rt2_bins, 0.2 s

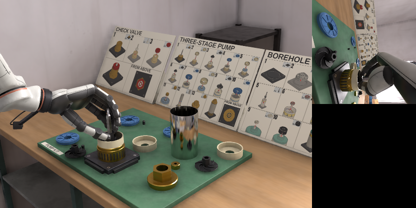R 561 134 112, 41 -61 -68, 90 36 23, 15, tips 21 48 176, 30 88 179, 5 82 176, -18 80 173, -39 82 155. Base. Camera -61 -712 594, 65 67 -36, 71 -71 -4

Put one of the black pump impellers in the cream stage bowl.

0 128 128 143 128 128 128 219 128 126 128 128 130 128 128 129 128 128 130 128 128 130 128 128 128 128
